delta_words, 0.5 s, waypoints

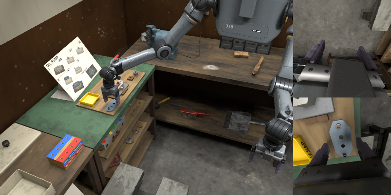R -266 989 1189, 0 100 0, 92 0 -40, 76. L 444 882 617, 0 100 0, -85 0 52, 94. Base. Camera 1044, -3 63 78, 100 5 0

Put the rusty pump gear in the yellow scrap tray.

R right 7 up 54 away 60 tipaway 0 close 40 L right 0 B500500500
